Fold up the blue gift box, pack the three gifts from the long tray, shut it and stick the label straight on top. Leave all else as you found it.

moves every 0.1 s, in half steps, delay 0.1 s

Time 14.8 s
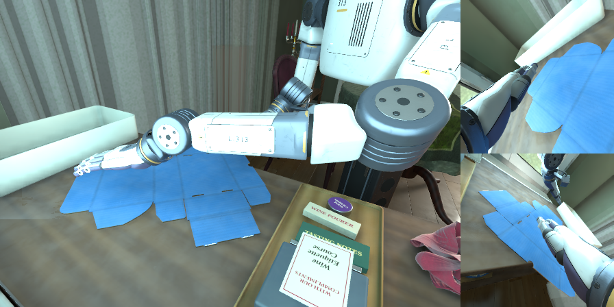C528 R517583401480597490413477455028t555604574i527643597m504651605r482645597l460623585e571572491 L442581359474596505592527472029t556396574i526356597m505347602r483355598l460377585e555529324

hold
hold
R501512515497488501500 L519512505500494500500
R502524530497476503500 L540524513502488501500
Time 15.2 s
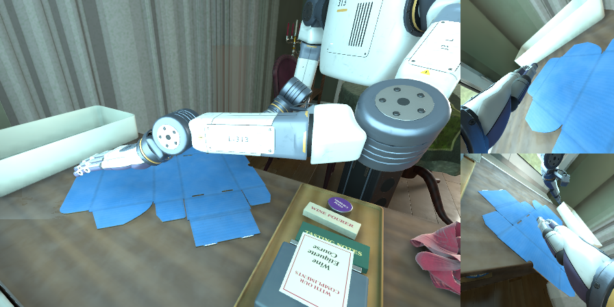C528 R517583401480597490413477455028t555604574i527643597m504651605r482645597l460623585e570572491 L442581359474596505592527472029t556396574i526356597m505347602r483355598l460377585e555529324

R501532543496468505500 L565538520501482503500
R501532543494466504500 L577540524503478503500
R501534543494464504500 L585546525503474503500
R501534543496464505500 L584546522503474503500
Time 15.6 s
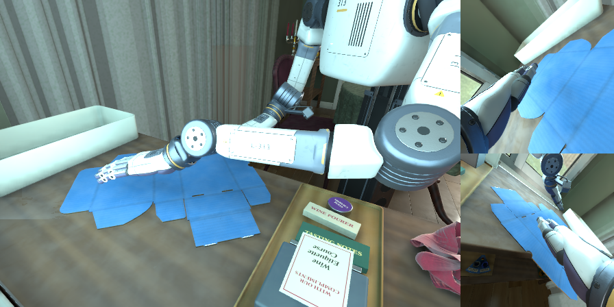C528 R517589409480596482426473438028t555604574i527643597m504651605r482645597l460623585e565566514 L456588363472596504595529485029t556396574i526356597m505347602r483355598l460377585e569543324

R500532540496468505500 L570538519501478503500
R501528539495472502500 L552530515499484502500
R500518523497482501500 L529516508499492502500
hold
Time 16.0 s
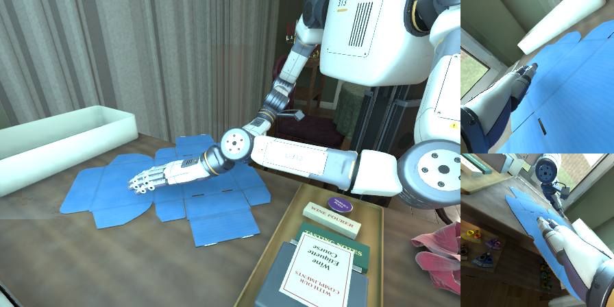C528 R517595417482595475442469424028t555604574i527643597m504651605r482645597l460623585e559557528 L469595367469595500595531499029t556396574i526356597m505347602r483355598l460377585e581552328

R500500500500498500500
R500500500
R500500500
R500510500 L500510500
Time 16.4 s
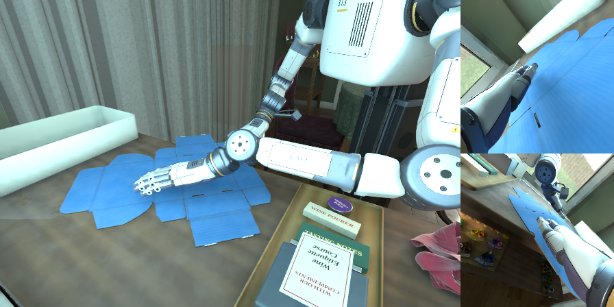C528 R517596417482595475444469423028t555604574i527643597m504651605r482645597l460623585e559557529 L469596367469595500595531499029t556396574i526356597m505347602r483355598l460377585e581552327

R500524500 L500530500
R500538500 L499546502
R500544500 L499550502
R500544500 L499538502
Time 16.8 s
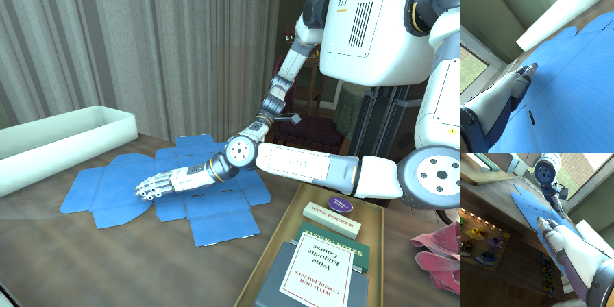C528 R517600417482595475444469423028t555604574i527643597m504651605r482645597l460623585e560557528 L469601367469595500595531499029t556396574i526356597m505347602r483355598l460377585e581554329

R500542500m500502497 L499520502
R500538500m500501499 L503512499
R501530496m501499501 L503510492r500501501
R502522490m501498502 L502510488i501501501
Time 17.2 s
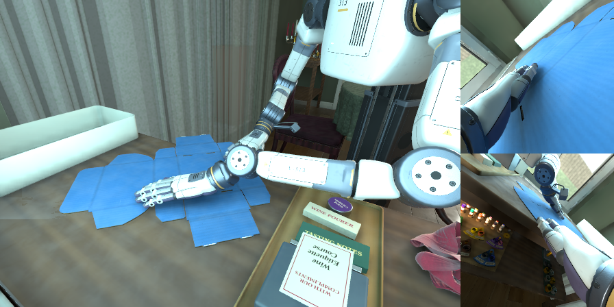C528 R517606417480594472445466424032t555604574i526646594m504656598r482647594l460623585e564559527 L469605367468595500595532499031t556396574i526355596m504345600r482354596l460377585e582556331

R504520484i501496505m501498502r500498503 L504508482m500503504
R504518482m502497503l500499501e482508480 L505508481i500502502r499502502e500490483
R506518483509500493500i501495506m502496504r501497504e481508482 L506508479i500503503m499504505
R506518483m502496504r501495506 L504508482m499505506r499503503
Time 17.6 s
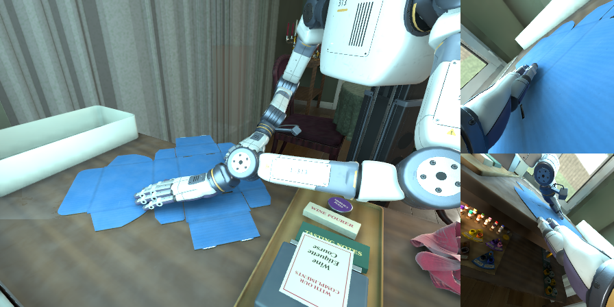C528 R518606414478593471445464425033t555604574i526646593m503657597r482648594l460623584e565561524 L470605364468595500595532499031t556396574i527355595m505344599r483354596l460377585e582554329

R505518485i502494507m502495504r501495506l500499502 L504508482i500503503
R503508491i502493508r501494507 L505498487m499505506
R502490494m503497502l501499502 L503482491i499503504m499505506r500502503
R501466496510496489500i502493508m502494505r501494507l501500500 L502460494499504496500i499503504r500502503
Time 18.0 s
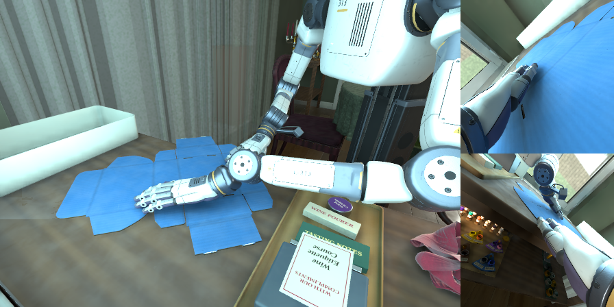C528 R518606411478593471444464425032t555604574i526645594m504656598r482647595l460623585e565562523 L470604362468595500595532499030t556396574i527357596m505346601r482355597l460377585e583553327

R499440497514488486500 L499436497499512496500i499500500r500499500
R496422499514480486500i501498502m499500502r501499501l500500499 L498424499498522495500i500498498m500499498
R496418501514476484500i499503497m499502500r500503497l500499500 L498426499498528495500m500497497r500499498
R498426499514476484500i499504495r500503496l500499500 L499434497498530495500m500497496
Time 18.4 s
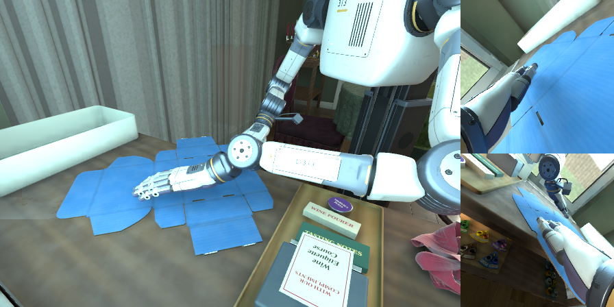C528 R518596411487596476447473419026t555604574i528639602m506651602r483641602l461621587e553558524 L470593362470595502595530491027t556396574i526358598m504350606r482355598l460377585e581547320

R499438497514478486500i499504496l499502497 L499442497499526496500
R499456497509486488500r500501498 L501458498499520497500m500498498r500501500
R500480500505494493500 L500480500m500497497r500497496
R502494501501498498500
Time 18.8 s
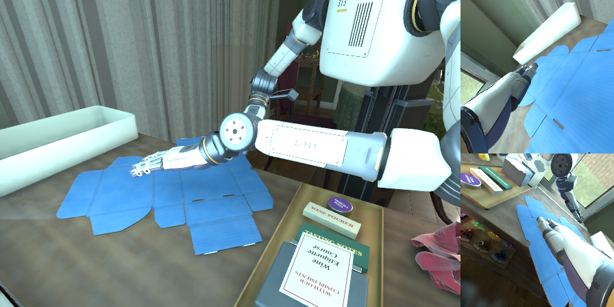C528 R518583411498599484457485411029t555604574i527644597m505653602r483644598l461620589e538552522 L470582361473596505593527474028t556396574i527357597m504349605r482359602l460377585e577535312

Lm500498497
R500502500i500500499 Lm500500499
Lm500501501r500497496
Lt510508504i498504505m500507507
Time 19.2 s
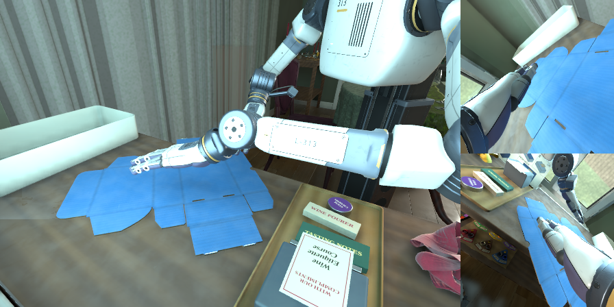C528 R519582411499599484458486410029t555604574i527643597m505653602r483645597l461620589e537551522 L470581361474596505592527473030t556396574i527357597m504345601r483358601l460377585e577535311

Lt523532520i494516515m499544524r501522515l501507507
Lt515562538i491528522m500591510r504571516l506542520
Ri500500501 Lt481586546i491527519m502597472r507598483l515576501
Lt442587532i494520512m503564453r506575453l517573470
